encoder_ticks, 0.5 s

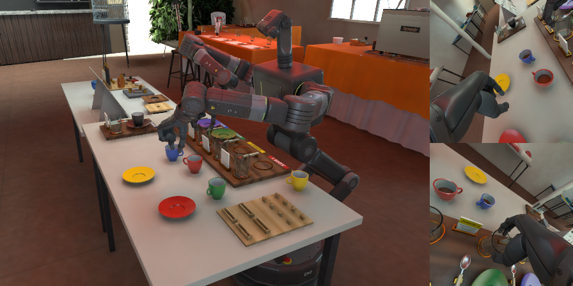R joints 126 25 -107 134 73 -89 122, 394 -75 100, -1 -1 -100, 97 -25 0, 49, tips 15 14 124, 24 78 126, 6 78 125, -10 42 56, -22 42 51. L joints 108 38 -89 66 118 -70 -43, 619 183 154, 0 0 -100, -36 93 -1, 8, tips 15 -30 125, 15 -63 126, 6 -44 74, -10 -40 66, -22 -39 60. Torso joints 188. Base. Camera 976 1143 622, -42 -81 -40, -89 46 1
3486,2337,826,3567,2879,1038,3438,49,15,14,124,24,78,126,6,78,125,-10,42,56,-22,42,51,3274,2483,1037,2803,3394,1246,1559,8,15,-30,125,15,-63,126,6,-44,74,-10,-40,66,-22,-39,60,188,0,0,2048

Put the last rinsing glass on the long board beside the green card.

3471,2331,815,3571,2857,1039,3452,35,16,26,123,23,72,125,6,72,124,-10,42,56,-21,41,52,3274,2483,1037,2803,3394,1246,1559,8,15,-30,125,15,-64,126,6,-44,73,-10,-40,66,-21,-39,60,189,0,0,2048
